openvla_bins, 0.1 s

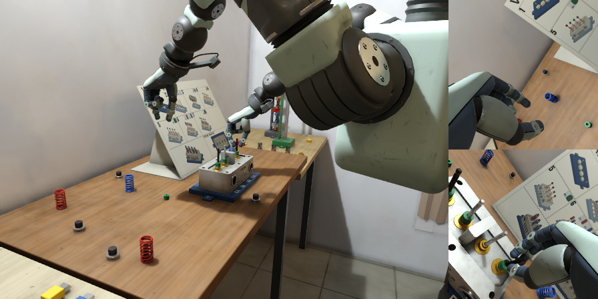R 39 -18 947, -3 96 28, -95 -11 30, 6, tips 12 30 104, 20 49 105, 5 49 105, -8 34 54. L -143 -79 747, -2 96 27, 81 18 -56, 13, tips 12 -21 104, 13 -57 106, 5 -36 62, -8 -33 55. Base. Camera 350, 3 -96 -27

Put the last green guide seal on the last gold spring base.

128 128 128 128 128 128 21 128 128 128 128 128 128 128 128 128 128 128 128 128 128 128 128 128 128 41 128 128 128 128 127 128 128 128 128 128 128 128 128 128 128
